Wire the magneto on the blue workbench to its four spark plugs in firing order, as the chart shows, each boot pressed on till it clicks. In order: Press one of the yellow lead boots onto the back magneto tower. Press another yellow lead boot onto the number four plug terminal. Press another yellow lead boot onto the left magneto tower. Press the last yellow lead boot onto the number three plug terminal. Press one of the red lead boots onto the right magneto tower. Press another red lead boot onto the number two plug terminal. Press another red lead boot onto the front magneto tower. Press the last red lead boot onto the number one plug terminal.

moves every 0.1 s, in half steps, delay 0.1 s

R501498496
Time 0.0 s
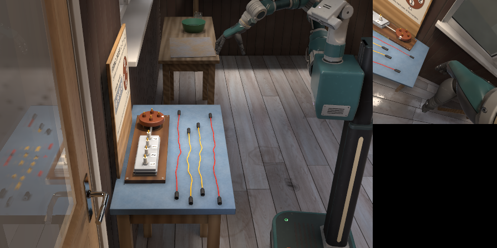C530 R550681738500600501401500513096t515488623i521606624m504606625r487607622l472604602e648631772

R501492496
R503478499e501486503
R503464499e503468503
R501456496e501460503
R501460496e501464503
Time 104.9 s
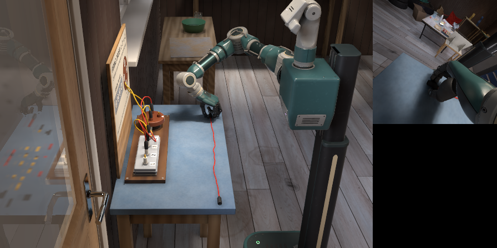C530 R527746707504600509600496497022t515527625i524564626m507564625r490540566l479539560e560668740

Ri500494500m500495500
Rt500508499i500494500m500495500
Rt499509499i500493500m500494500
Rt500504499i500497500m500494500
Rt500508497i499496498m500498498l500500499
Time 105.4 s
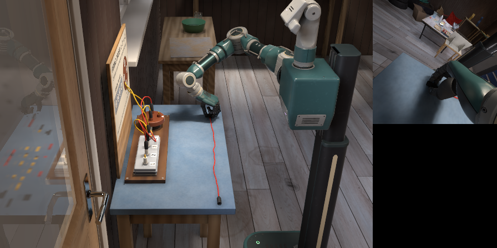C530 R527746707504600509600496497011t515531626i524557627m507558626r490540566l479539560e560668740

Rt501514496i498495497m499496497r500501498l500500498
Rt501519494i498493497m499495496r500500497l501500497
Rr500500497
R504498498m500494497r500500497l501501497
R504484498r500500497
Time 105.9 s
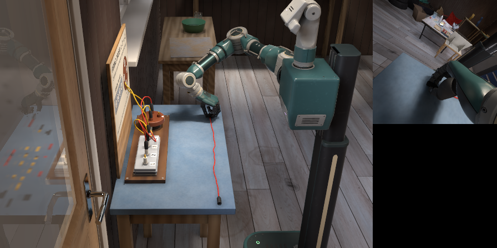C530 R527747707504600509600496497010t515533625i524556626m506558625r490540563l479539557e560668740

R500466498500502500500t502516495r500500497l500500498
R488458490500514502500i498492497r500500497l500500498
R476460482498526502500
R462466476498542504500r500501497l500501498
R452472470496554506500
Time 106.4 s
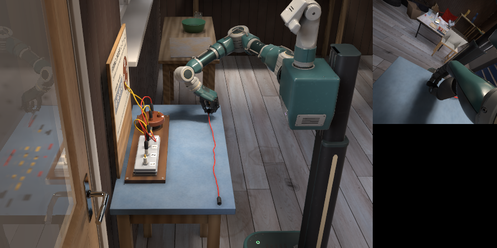C530 R523738705505600507599497484010t515533625i523557626m506558625r491540559l479540553e560666740

R448472468496558506500e486494492
R448472466496558506500r499501499l500501499e490492494
R448472466496558508500e494492496
R450472468496558508500e498492498
R452472468494560506500i499492497r500502499l500501499
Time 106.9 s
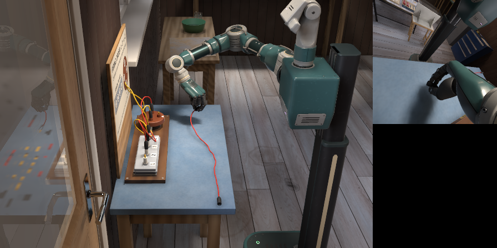C530 R508731697502600502576500435010t515533625i523557626m506558625r490542556l478541552e558664738

R456474470494560506500
R460476472496558508500
R464476470496556512500
R472478468498552522500
R478480470502550532500e548496524
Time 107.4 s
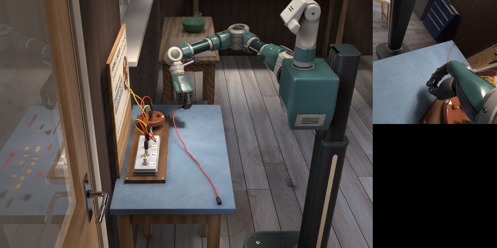C530 R496724689494600499532501405010t515533625i524556626m506558625r490543556l478542551e563664741

R482480470504548538500e554490524
R484480468504546540500e552496522
R486482468504546540500
R486484470504546538500
R486486472504544536500
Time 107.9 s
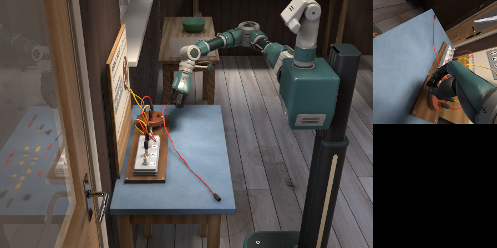C530 R489719682464593512486508401010t515533625i524556626m506558625r490543556l478542551e574663746

R486490474504540536500
R486492478506538536500
R484494482508534538500
R482498484514528542500
R480502488522516548500
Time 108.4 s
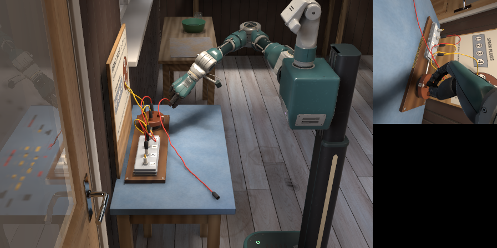C530 R484716678444576533451502413010t515533625i524556626m506558625r490543556l478542551e571664745

R476506492528508550500
R472510498532506552500
R466512502532508552500
R462516504532508552500e452540474
R466516504526504542500e462530478
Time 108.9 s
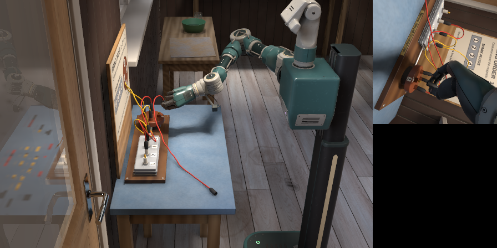C530 R475718678423533555442501418010t515533625i524556626m506558625r490543556l478542551e560674740

R472516502514500522500e476518484
R482514504
R494508502
R500504498
hold
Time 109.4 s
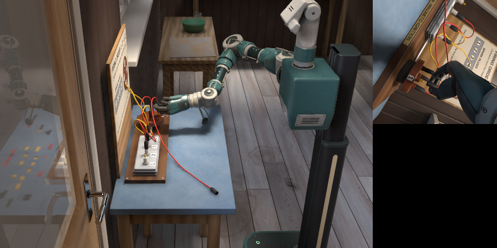C530 R469721680420517557442500419010t515533625i524556626m506558625r490543556l478542551e556676738

hold
hold
hold
hold
hold
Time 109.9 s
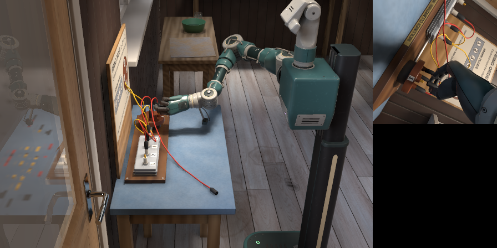C530 R469721680420517557442500419010t515533625i524556626m506558625r490543556l478542551e556677737

hold
hold
hold
hold
hold
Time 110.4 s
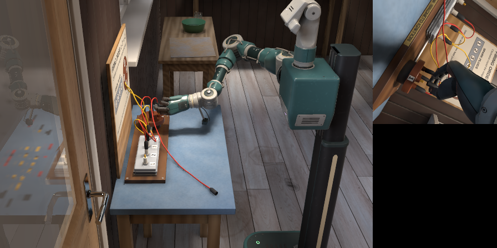C530 R469721680420517557442500419010t515533625i524556626m506558625r490543556l478542551e556677737

hold
hold
Rt503516495
hold
hold
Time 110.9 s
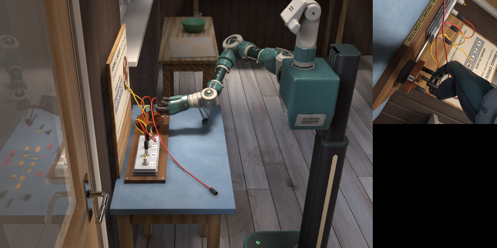C530 R469721680420517557442500419010t515533625i524556626m506558625r490543556l478542551e556677737

R504504500498502504500
R504512504496500508500
R504516502496500506500
R504516500
R502510496
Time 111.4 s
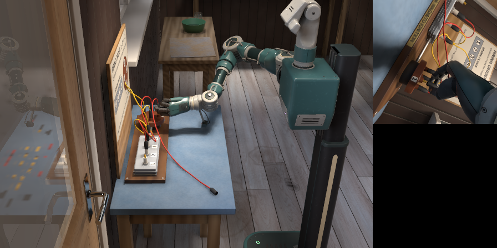C530 R469724680420515557441496419010t515533625i524556626m506558625r490543556l478542551e556679737

R502506498
hold
hold
hold
R504506500t504519494i498490497m499492497
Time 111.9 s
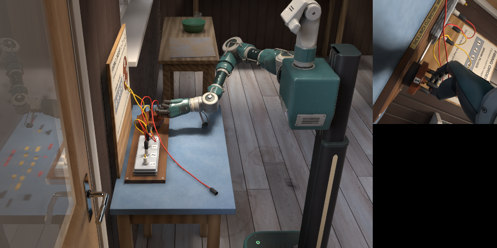C530 R469725680420515557441496419010t515533625i524556626m506558625r490543556l478542551e556679737

R504510502t505528489i497486494m499488495
R504514504t505529488i497485494m499487494
R504518504t505530488i497484493
R506518502t506529488
R506518502
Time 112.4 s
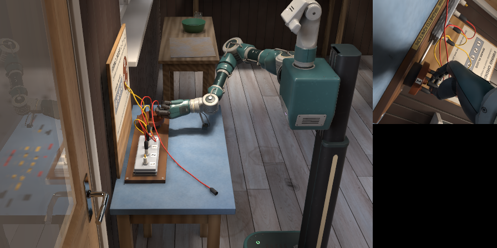C530 R470726680419514557442496419008t514534625i524556626m506558625r490543556l478542551e556681737

R504516504
R504514504
R502514504
R500514504
hold
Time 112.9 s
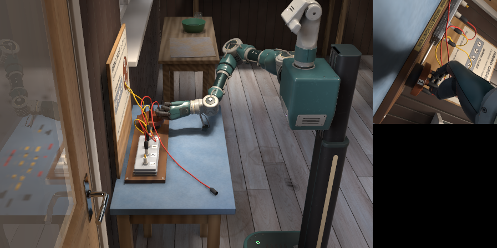C530 R470727680419514557442496419008t513534624i524556626m506558625r490543556l478542551e556681737

R502514502
R502508502
R502500500t508529487m499486493
R500496500
R500492500
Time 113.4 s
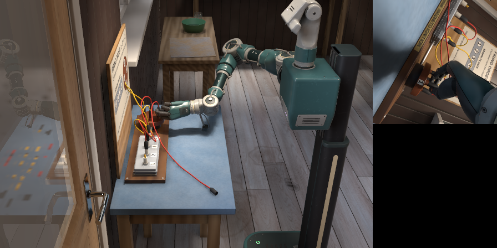C530 R470727680419515557442496419008t514534624i524556626m505558625r490543556l478542551e556681737

hold
hold
hold
Rt503515495i498492497m501493497
Rt499500500i500499500m500500501
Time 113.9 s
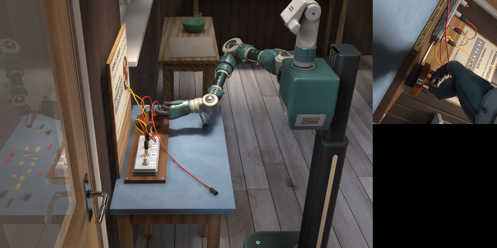C530 R470727680420516557441497419008t516533624i524556626m505557625r490543556l478542551e556681737

Rt499499500i500501500m500501500
Rt500499500i500501500m499502500
Rt500499499i500502499m499502499
Rt500498499i500502499m499503499
Rt499493500i500510500m500508500r500498504l500498503
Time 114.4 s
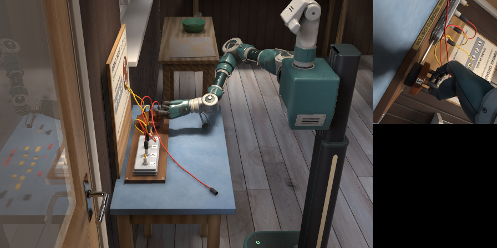C530 R469726681420515558441496419014t516531624i524559626m504560625r490543556l478542551e556680737

Ri499510500m501507500l500499503
Rt500496500i499507500m502505500r500498507l500499503
Rl501498504
Rt500501500r500500504
Rr500500502l501499503
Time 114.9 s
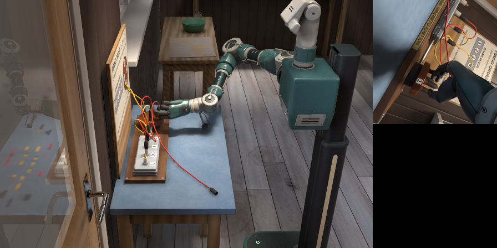C530 R469726681420515558441496419028t515525624i524568625m506568625r490541563l478539556e556680737

Rr500500502
Rl500500502
R508500496r500500501
R518500492
R534498486e502496502
R548494478500500498500
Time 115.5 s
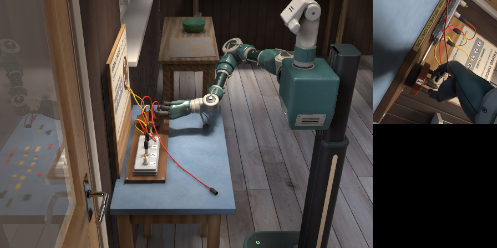C530 R472727680420515557441496419028t515525625i524568625m506568625r490541566l478539559e557680737

R556482464494502486500
R558470448482506466500
R554462422472508452500
R546464394464512448500e428466450
R540474378462514450500e410468430
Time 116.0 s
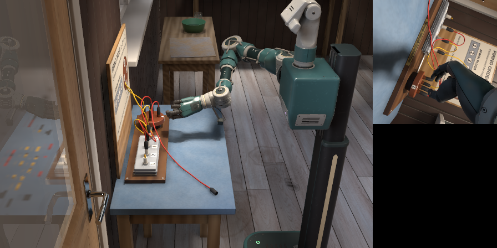C530 R486721665430545556438500422028t515525625i523568625m506568625r490541566l478539559e549675732

R543484374462514454500e414480420
R549496378464514460500e426502420
R553508380466512470500e434518414
R555518380468512476500e440526410
R555522380468512476500
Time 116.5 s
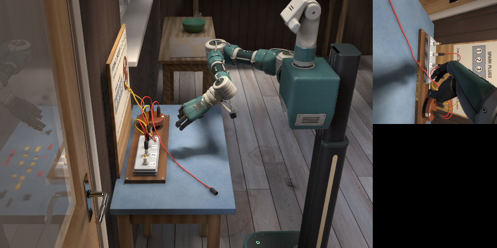C530 R499722632459582540428498430028t515525625i523568625m506568625r490541566l478539559e528676708

R552522380468510476500
R554524382470510476500
R554524382470510476500e478550408
R554524382468510478500e486548412
R555524382468512478500
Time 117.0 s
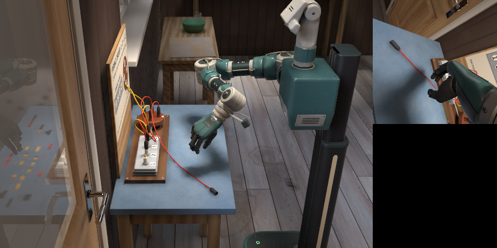C530 R514729599482597518421496439028t515525625i523568625m506568625r490541566l478539559e520689683

R555524382468512476500
R546524394472510480500
R534524416476506484500
R518526446484504490500
R498528478492502496500
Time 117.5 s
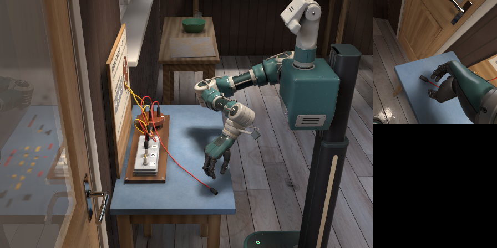C530 R526736571501600494415497447028t515525625i523568625m506568625r490541566l478539559e523703665

R492522496e502506508
R494510502
hold
hold
hold
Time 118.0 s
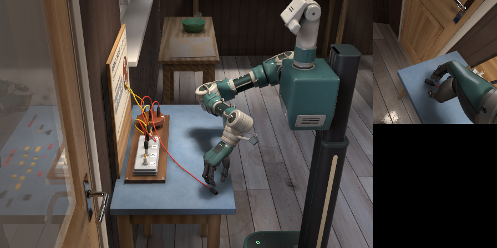C530 R524739570502600492415497448028t515525625i523568625m506568625r490541566l478539559e523703666

R494514494
R486526488
R484532486
R486528488500498500500
R492524494
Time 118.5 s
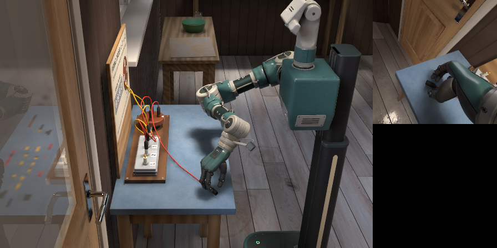C530 R521745567502600492415497447028t515525625i523568625m506568625r490541566l478539559e524706666

R498518498
R500510498
hold
hold
R502506500
Rt501500500
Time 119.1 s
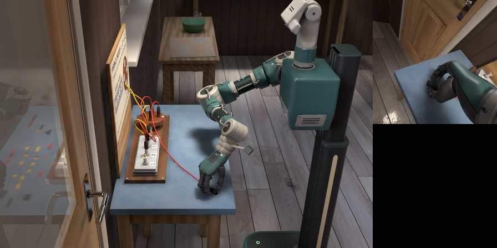C530 R520747567502600492415497447028t515525624i523568625m506568625r490541566l478539559e525707666

hold
Rt501500500
hold
Rt500503500i500497500m500498500
R502504498t500505500i500495500m500496500
R504502498i500495500
Rt500505500i500495500m500496500
Rt500505500i500495500m500496500
Rt500505500i500495500m500496500
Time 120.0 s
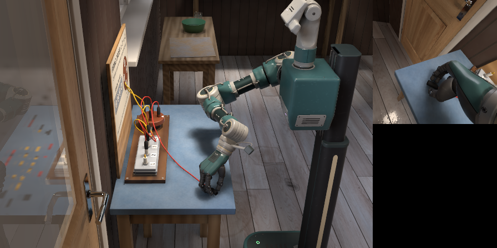C530 R521747567502600492415497447019t514528625i524562625m506563625r490541566l478539559e525707666

Rt501506500i500495500m500496500
Rt501507500i500495500m500496501
R502504500t500507499i500494500m500496500
Rt501505498i500498499m500499499
Rt501510497i499496498m500497498r500500499l501500499
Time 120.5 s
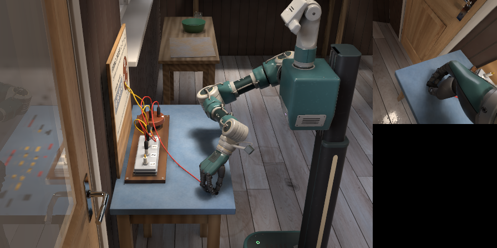C530 R521747567502600492415497447011t515532625i524557626m506559626r490541566l478539559e525707666

Rt502516495i498494497m500495497r500500497l501501497
Rt502517495i498493497m500494497
Ri498492497m500493497r500500497l501500497
Rr500500497l500500498
R500500498l500500498
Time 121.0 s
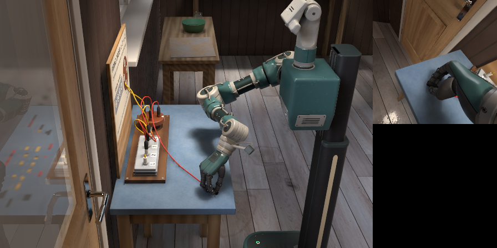C530 R521747567502600492415497447010t515533625i523557625m507558625r490541562l479539555e525707666

R500482500r500500497l500500498
R500460500502500502500e490474494
R498440500512500508500r500501497l500501498e482454474
R492428498526500514500e476432450
R484422498540500520500e472394432
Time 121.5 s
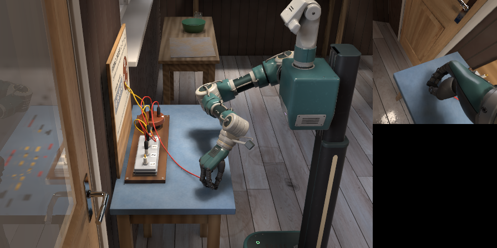C530 R520738568498600498415497447010t515533625i523557625m507558625r490541558l479540552e521698660

R476420500550500526500r499501498l500501499e480372418
R468432504554498530500e494388424
R458448508552496532500e504410438
R444466516550494534500
R432478522548492536500e506466470
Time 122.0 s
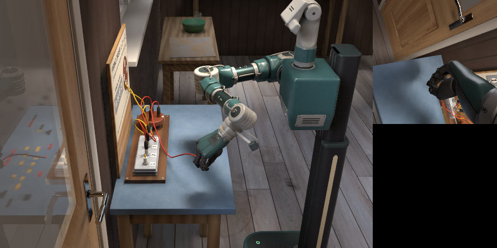C530 R509720570473587541417500445010t515533625i523557625m507558625r490542556l478541551e520671643

R426490522548492536500e506500476
R426500522548492536500
R428504524548492536500
R430502526546488536500
R434506532534474530500
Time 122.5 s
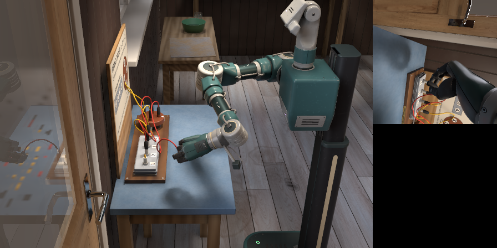C530 R488716578447548569421500439010t515533625i523557625m507558625r490542556l478541551e521667637

R438506536522458524500
R440506544514448520500
R444506546510444518500
R444508546510444516500
R446512542508446514500
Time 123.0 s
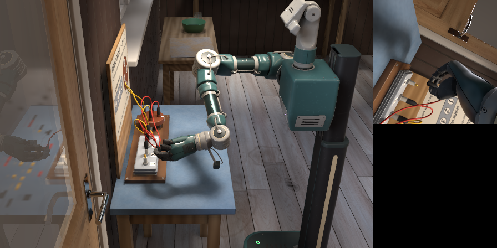C530 R470717587414522546453499412010t515533625i523557625m507558625r490542556l478541551e517660658

R456516534506464508500
R470518522502484502500
R484514508
R494508500
hold
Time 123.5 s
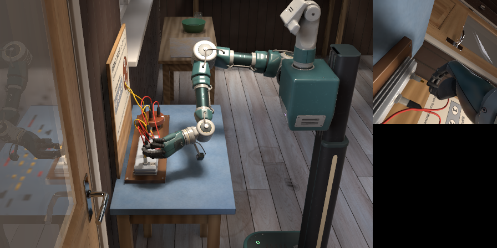C530 R460721593405516527473501404010t515533625i523557625m507558625r490542556l478541551e517660668

hold
R504500500
hold
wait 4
R502502500
hold
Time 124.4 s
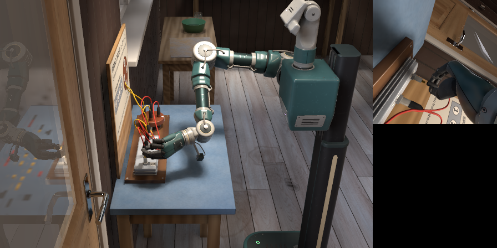C530 R461721593405516527473501404010t515533625i523557625m507558625r490542556l478541551e517661669

hold
hold
R500500502498500502500e498516508
R500504504494500502500e498528514
R502510504e498532512
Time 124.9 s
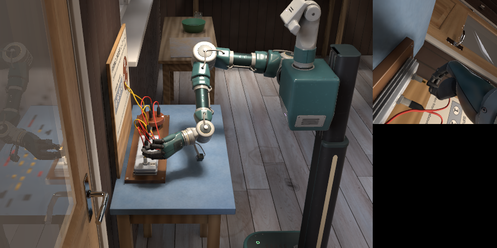C530 R460721594405515527472500404010t515533625i523557625m507558625r490542556l478541551e517663670

R502514500t501515495i499493498m499493497r500501500e500530510
R502508498500500502500e500524512
R502506498e500522510
hold
hold
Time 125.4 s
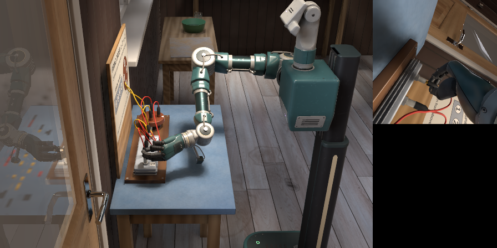C530 R460724594405515527473498404010t514533624i524557626m506558625r490543556l478541551e517669673

hold
R502504502t502518494i499491496m500492496e500512508
R504508504t504527490i498487495m499487494e500520510
R504514504t504528488i497486494m499487493e502528514
R504518504e502530512
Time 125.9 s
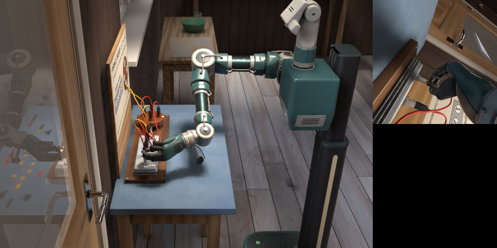C530 R461724595405515527473498404009t514534624i524557626m506558625r490543556l478541551e517672675

R504518504t505527489e502526510
R506518504e502524508
R504516504e502522510
R500514504e504528514
R500512504e504526512
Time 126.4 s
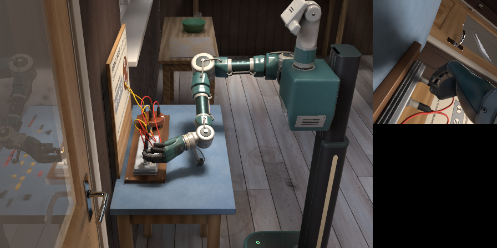C530 R461726595405514527473498404008t513535624i523557626m505559625r490543556l478541551e517678677

R498512502i497484493m500486493e504524508
R500512502e504524508
R502512502e504520508
R502506500
R502498500
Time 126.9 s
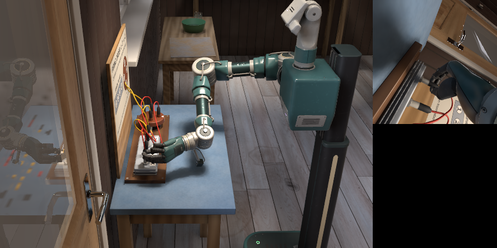C530 R461727595405514527473498404008t512535624i522557625m505559625r490543556l478541551e518682679

R500494498
R500490498
hold
hold
hold
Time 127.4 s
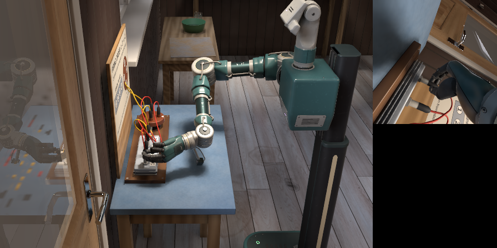C530 R461726595405516527473498404008t514534624i523557625m506558624r490543556l478541551e518681679

Rt502514495i499492497m500493497
Rt499500500i500499500m500500501
Rt499499500i500501500m500501500
Rt499499500i499502500m500502500
Rt499499499i499502499m500502499
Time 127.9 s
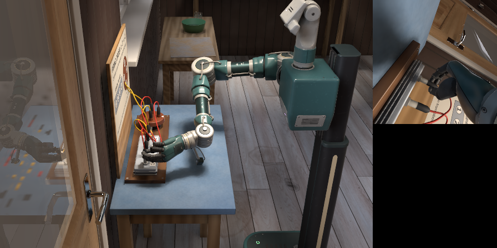C530 R461725594405515527472498404013t515532625i523559626m506559625r490543556l478541551e518681679

Rt499498500i500502500m500503500
Rt500493499i500509500m500509500r500499502l500500502
Rt500494500i501508500m500507501r500498506l500499503
Rr500499505l501498506
Rt500499500
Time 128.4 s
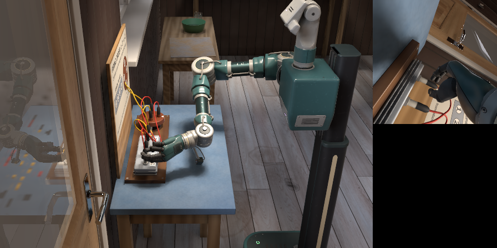C530 R460725595405515527472498404027t515525624i523567625m506568625r490541560l478541554e518681679

Rr500500502l500500503
Rr500500502l500500502
R508500498r500500502
R520502498r500500502
R534500498l501500501
